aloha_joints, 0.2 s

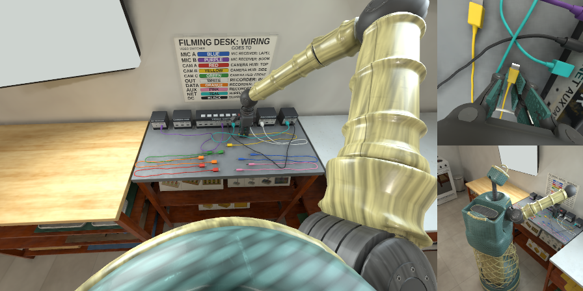R joints 127 44 14 103 -66 -41 -40, 697 -442 19, 0 1 -100, 94 -35 0, 17. Torso joints 656. Base. Head -24 49. Camera 122 -32 702, 60 -27 -75, -40 -91 0
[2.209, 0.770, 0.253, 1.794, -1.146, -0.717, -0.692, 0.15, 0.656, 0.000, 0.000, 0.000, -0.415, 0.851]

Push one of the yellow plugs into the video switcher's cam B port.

[2.217, 0.771, 0.251, 1.797, -1.143, -0.722, -0.694, 0.00, 0.657, 0.000, 0.000, 0.000, -0.415, 0.851]
